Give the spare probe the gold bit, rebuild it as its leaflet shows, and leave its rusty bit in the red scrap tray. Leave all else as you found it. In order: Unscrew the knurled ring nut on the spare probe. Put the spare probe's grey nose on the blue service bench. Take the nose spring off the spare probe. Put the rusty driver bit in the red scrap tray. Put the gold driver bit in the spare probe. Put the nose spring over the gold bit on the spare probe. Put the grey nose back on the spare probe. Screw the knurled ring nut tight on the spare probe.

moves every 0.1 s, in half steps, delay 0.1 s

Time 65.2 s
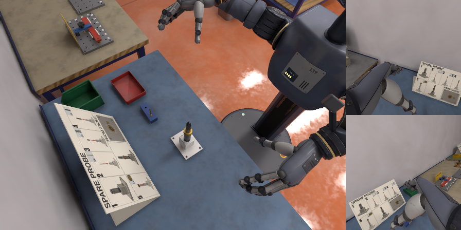C562 R502615382464562431407486535096t515488623i521606624m504606625r487607622l472604602e522630472 L544628288432567529541503591096t515512623i521394624m504394625r487393622l472396602e640647260

hold
R500494500 L500494500
R500482500e500482500 L500482500e500482500
R500466500e501466502 L500468500e502466499
R503454501e499456498 L503454501e500456500
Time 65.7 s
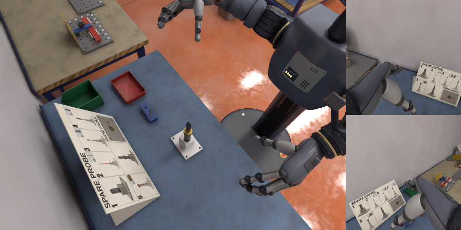C562 R502613382464563431407486535096t515488623i521606624m504606625r487607622l472604602e522628472 L544626288432567529542503591096t515512623i521394624m504394625r487393622l472396602e640645261

R503446501e498454496 L503446501e496452502
R500452500e499456498 L500450500e496454502
R500460500e500458500 L500458500e500458500
R500460500e500458500 L500458500e500458500
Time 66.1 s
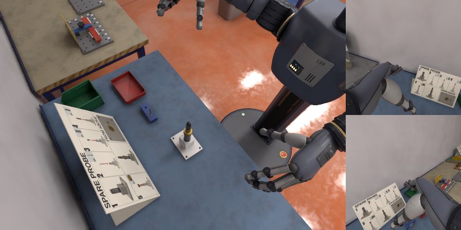C562 R502601382464562431407486535096t515488623i521606624m504606625r487607622l472604602e522618471 L544614288432567529542503591096t515512623i521394624m504394625r487393622l472396602e639635261

R500458500e500458500 L500458500e500458500
R500462500e501460502 L500462500e502462499
R500472500e502466506 L500474500e506468498
L500490500
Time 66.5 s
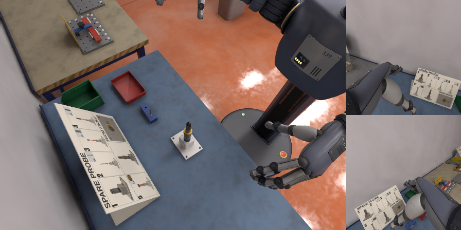C562 R502593382464562431407486535096t515488623i521606624m504606625r487607622l472604602e522609472 L544606288432567529542503591096t515512623i521394624m504394625r487393622l472396602e640626261

hold
hold
hold
hold
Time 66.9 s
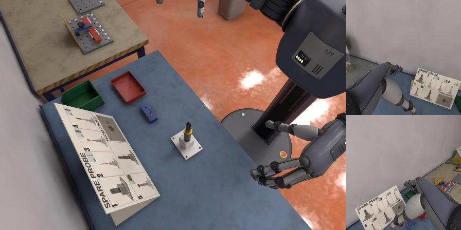C562 R502592382464563431407486535096t515488623i521606624m504606625r487607622l472604602e522607472 L544605288432567529541503591096t515512623i521394624m504394625r487393622l472396602e640624260

B501500502
B509500512
B521500526
R494502492 L496502491 B527501534
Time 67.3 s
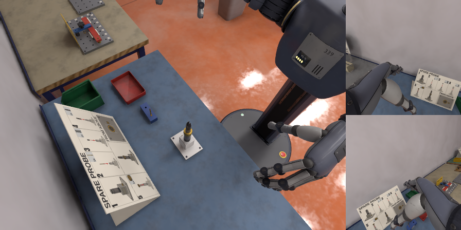C562 R502592380465562430407486534096t515488623i521606624m504606625r487607622l472604602e520607470 L545605287431567528540503591096t515512623i521394624m504394625r487393622l472396602e641624260

B523501529
R499502492 B511500514
L508494510
R514492524
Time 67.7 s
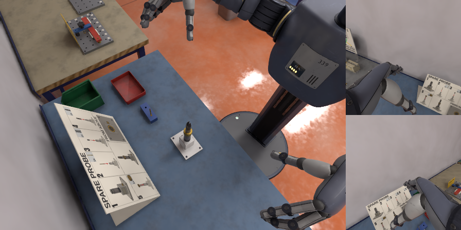C562 R494593360471563428405486526096t515488623i521606624m504606625r487607622l472604602e508607454 L545607270430567524533502594096t515512623i521394624m504394625r487393622l472396602e645624255

L510490520
L498500501
hold
hold
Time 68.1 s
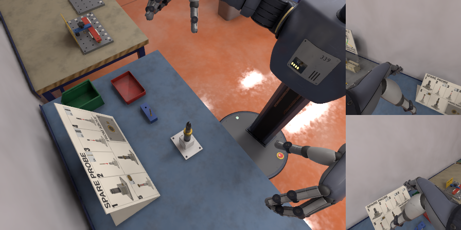C562 R496592364470562428405486527096t515488623i521606624m504606625r487607622l472604602e508607456 L547605274429567523533503594096t515512623i521394624m504394625r487393622l472396602e644624255

hold
hold
hold
hold
